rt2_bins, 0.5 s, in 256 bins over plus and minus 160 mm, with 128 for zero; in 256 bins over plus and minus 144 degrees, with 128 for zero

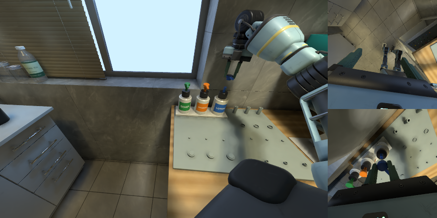R 496 -617 255, 0 0 -100, -91 -42 0, 28. L 363 236 351, 0 0 -100, 0 -100 0, 110. Base. Head -33 36. Camera 209 -47 456, 68 -44 -59, -54 -84 0

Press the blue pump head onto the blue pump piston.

0 129 128 116 128 128 128 255 128 128 128 128 128 128 0 128 128 128 128 128
